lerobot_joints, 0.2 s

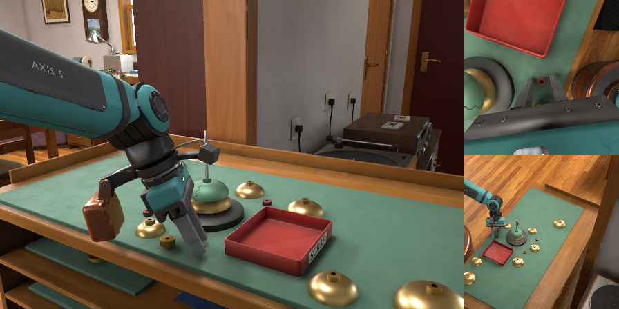R joints -6 -6 116 -24 62 -102, 615 -19 27, 18 -34 -92, -88 -47 0, 33. Camera 137 -337 341, 85 45 -28, 47 -89 -1
{"j1.pos": -6.3, "j2.pos": -5.8, "j3.pos": 116.4, "j4.pos": -23.9, "j5.pos": 62.5, "j6.pos": -101.7, "grip.pos": 30}

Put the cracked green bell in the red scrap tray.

{"j1.pos": -6.3, "j2.pos": -6.1, "j3.pos": 115.2, "j4.pos": -23.6, "j5.pos": 63.9, "j6.pos": -102.4, "grip.pos": 30}
